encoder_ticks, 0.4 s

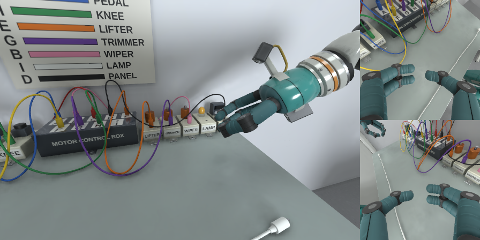R joints 79 80 -90 120 -48 17 -134, 424 -109 939, 21 79 -58, 90 -38 -19, 23, tips 0 -20 129, 12 19 130, -12 19 130. L joints 87 115 -103 122 -49 34 -133, 369 361 950, 35 -50 -79, -66 -73 16, 18, tips 0 18 129, 12 -17 131, -12 -17 131. Torso joints 477. Base. Head -7 25. Camera 199 -12 1063, 90 -11 -42, -12 -99 0
2951,2954,1029,3410,1500,2243,518,23,0,-20,129,12,19,130,-12,19,130,3040,3359,879,3438,1495,2430,530,18,0,18,129,12,-17,131,-12,-17,131,477,0,0,2048,1968,2332

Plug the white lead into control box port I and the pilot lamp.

3140,2968,879,3477,1176,2462,659,23,0,-21,129,12,19,131,-12,20,130,2994,3377,931,3407,1278,2683,503,18,0,18,130,12,-17,130,-12,-17,131,477,0,0,2048,1970,2332
